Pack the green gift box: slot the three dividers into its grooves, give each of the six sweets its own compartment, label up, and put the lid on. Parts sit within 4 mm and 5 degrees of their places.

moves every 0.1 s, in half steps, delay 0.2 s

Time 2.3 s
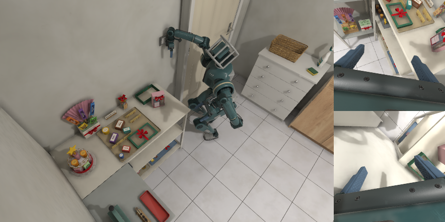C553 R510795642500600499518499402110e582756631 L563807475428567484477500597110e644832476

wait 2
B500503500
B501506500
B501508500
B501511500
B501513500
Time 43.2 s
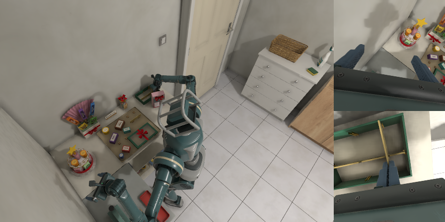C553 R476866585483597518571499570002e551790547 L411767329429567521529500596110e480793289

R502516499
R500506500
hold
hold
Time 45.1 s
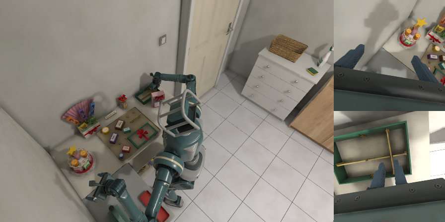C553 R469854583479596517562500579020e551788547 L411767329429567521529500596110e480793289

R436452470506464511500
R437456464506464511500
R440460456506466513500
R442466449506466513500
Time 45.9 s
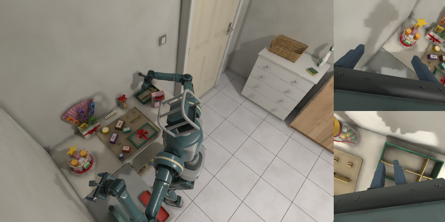C553 R446839563457590506514500599020e543788548 L411767329429567521529500596110e480793289

R478508414500462503500
R485518413497462497500
R490522415499464493500
R492526415502464490500
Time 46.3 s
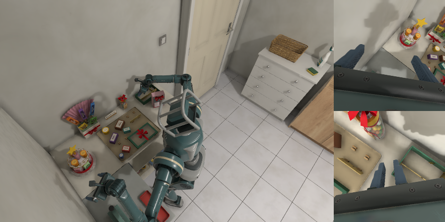C553 R442841547456590496490500600020e541788548 L411767329429567521529500596110e480793289

R493528420503464487500
R493530423503464487500
R493532425504466486500
R493532425507466486500
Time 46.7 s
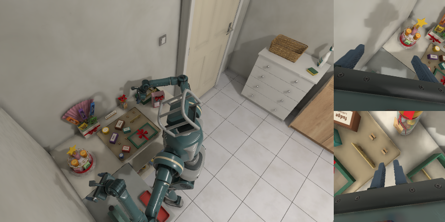C553 R440848528467593486461500592020e533790547 L411768329429567521529500596110e480793289

R487532425507466489500
R484532427505466491500
R482530437504468492500e443508482
R481526446502472496500e452506483
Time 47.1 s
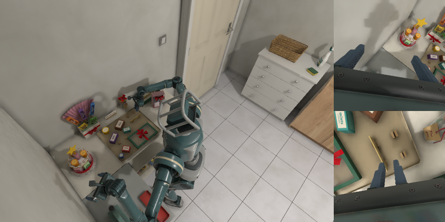C553 R437854512479596483439501580020e522793544 L411767329429567521529500596110e480793289

R482520460502480499500
R487516475500486500500
R493508488
R499502496500498500500
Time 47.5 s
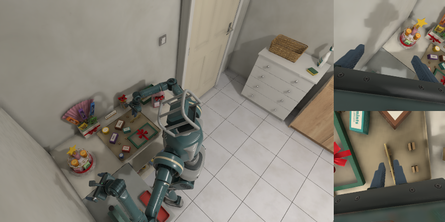C553 R434858504483597481429501570020e513795541 L411767329429567521529500596110e480793289

R500500500
hold
R500502500
R500514500
R500528500
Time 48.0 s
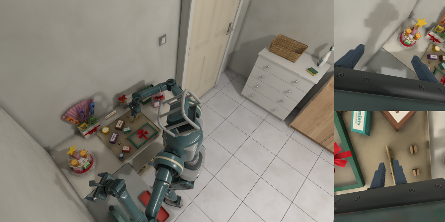C553 R434859504483597481429501570020e513795540 L411767329429567521529500596110e480793289

R500536500
R500534500
R500532500
R500528500
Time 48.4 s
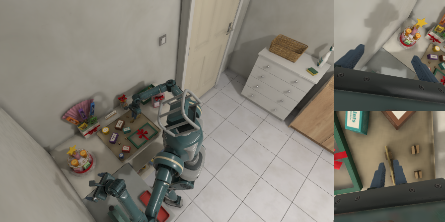C553 R434866504483597481429501570020e512798540 L411767329429567521529500596110e480793289

R500516500
hold
hold
R500500500501500502480
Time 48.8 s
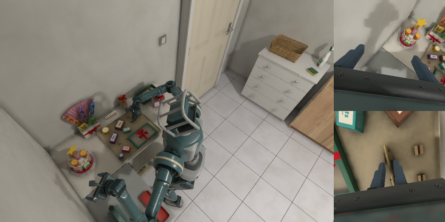C553 R434869504483597481429501570020e512799539 L411767329429567521529500596110e480793289

hold
hold
hold
hold
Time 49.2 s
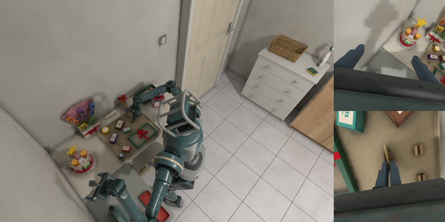C553 R434869504482597482429500570003e512799539 L411767329429567521529500596110e480793289

hold
R498484501
R500468503
R502458506500504500500
R503458513500510500500
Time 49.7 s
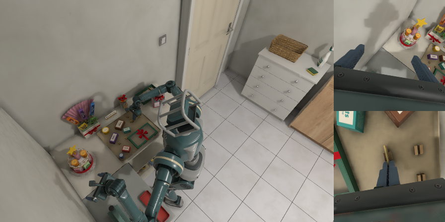C553 R434866504482597482429500570002e513798540 L411767329429567521529500596110e480793289

R506464532499520498500
R507474549498530501500
R508480560498536504500
R509482565497536505500
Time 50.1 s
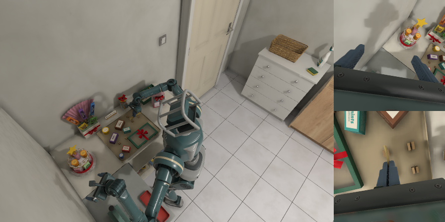C553 R435858511480597484439501580002e517795542 L411768329429567521529500596110e480793289

R508482566495536507500
R506484567495538509500
R505484566498538510500
R505484566499538508500
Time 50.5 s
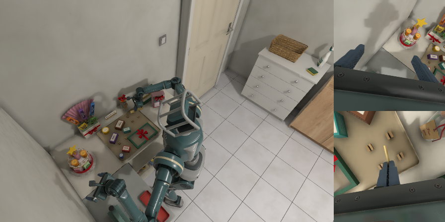C553 R436855523472595487460501592002e526793545 L411767329429567521529500596110e480793289

R506482567498538507500
R506484570499538506500e525488505
R507486572501540502500e517484504
R512488571502540499500
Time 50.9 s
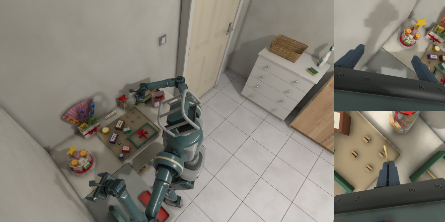C553 R438851537464593495487501599002e532792546 L411767329429567521529500596110e480793289

R516492570499538496500
R520496569499538493500
R524502566498538488500
R527506564497536487500
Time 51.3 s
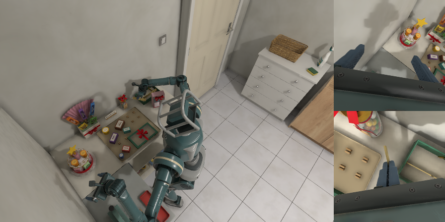C553 R441849554467594506520500598002e534790547 L411767329429567521529500596110e480793289

R528508560495536488500
R531510560495538488500
R533512559497538490500
R535516554495536491500
